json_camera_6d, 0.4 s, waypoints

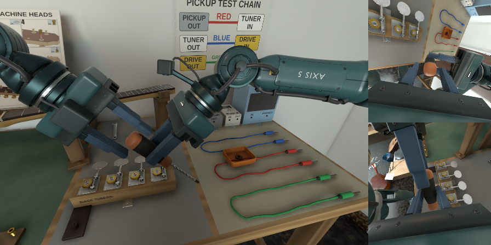R -60 55 311, -69 69 21, -23 -48 85, 32. L -91 32 287, 65 58 50, 73 -66 -19, 52. Base. Camera 375, 0 -87 -49
{"right": {"position": [-0.060, 0.055, 0.311], "rotation": [-0.688, -0.538, -0.486, -0.225, -0.479, 0.849], "gripper": 0.032}, "left": {"position": [-0.091, 0.032, 0.287], "rotation": [-0.220, -0.484, 0.847, 0.730, -0.658, -0.187], "gripper": 0.052}, "base": [0.000, 0.000, 0.000]}

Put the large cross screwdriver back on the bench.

{"right": {"position": [-0.051, 0.052, 0.323], "rotation": [-0.693, -0.406, -0.595, -0.337, -0.547, 0.766], "gripper": 0.001}, "left": {"position": [-0.148, -0.021, 0.244], "rotation": [-0.219, -0.484, 0.847, 0.729, -0.658, -0.187], "gripper": 0.052}, "base": [0.000, 0.000, 0.000]}
